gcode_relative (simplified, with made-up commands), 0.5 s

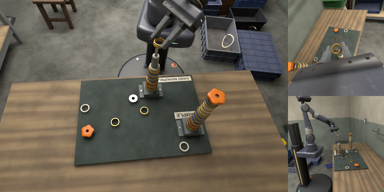R 432 22 303, 57 -52 -63, -67 -74 0, 34. Base. Camera 820 31 674, -47 -5 -88, -18 98 4

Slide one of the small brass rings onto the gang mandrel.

G91 G1 X4.7 Y-2.9 Z-33.5 A0.0 B0.0 C0.0 S23.8
